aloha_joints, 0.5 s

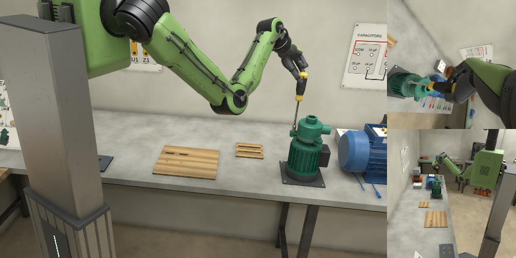R joints 34 23 97 -90 -31, 609 -391 384, 3 -62 -79, 98 17 -10, 28, tips 15 25 124, 24 67 126, 6 68 125, -10 40 66. Torso joints 924. Base. Camera -530 -760 767, 72 52 -46, 60 -80 2
[0.595, 0.400, 1.687, -1.564, -0.534, 0.29, 0.015, 0.025, 0.124, 0.024, 0.067, 0.126, 0.006, 0.068, 0.125, -0.010, 0.040, 0.066, 0.924, 0.000, 0.000, 0.000]

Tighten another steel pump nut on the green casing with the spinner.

[0.724, 0.404, 1.525, -1.706, -0.173, 0.10, 0.017, 0.047, 0.119, 0.023, 0.056, 0.123, 0.006, 0.059, 0.122, -0.010, 0.040, 0.063, 0.923, 0.000, 0.000, 0.000]
